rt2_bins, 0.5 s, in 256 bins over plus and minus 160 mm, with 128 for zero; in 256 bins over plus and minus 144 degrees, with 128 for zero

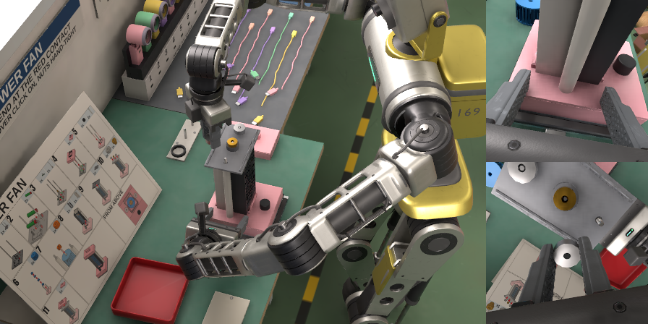R 446 18 275, 0 1 -100, -43 90 1, 25. L 427 66 60, -34 -84 -41, -93 38 0, 73. Base. Camera 413 1163 1459, -2 -67 -74, -100 7 -4

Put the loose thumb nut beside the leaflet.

0 141 112 125 128 128 110 255 128 128 128 128 128 128 86 128 128 128
